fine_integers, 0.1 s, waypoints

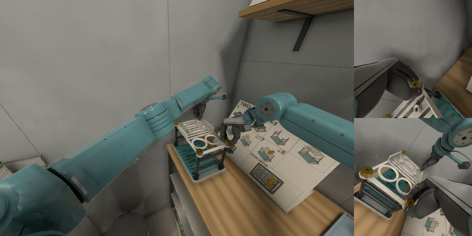R 621 86 187, 0 0 -100, 60 80 0, 20, tips 15 28 125, 25 62 126, 7 63 126. L 748 279 187, 0 0 -100, -65 -76 0, 19, tips 16 -29 124, 24 -62 126, 6 -64 125. Base. Head 34 29. Camera 186 51 509, 73 48 -49, 55 -83 0
62058,8638,18711,-9958,-29780,48,1990,1483,2769,12462,2455,6230,12595,676,6287,12585,74775,27929,18692,-29440,10931,47,1928,1563,-2908,12445,2390,-6238,12619,619,-6434,12537,0,0,0,5882,5112

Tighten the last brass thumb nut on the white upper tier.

62016,8587,18693,-10815,-29477,46,305,1636,4441,12012,2251,5468,12345,575,5847,12274,74768,27829,18651,-29141,11679,35,335,1608,-3755,12144,2337,-5703,12360,618,-5784,12294,4,6,-6,5830,5136
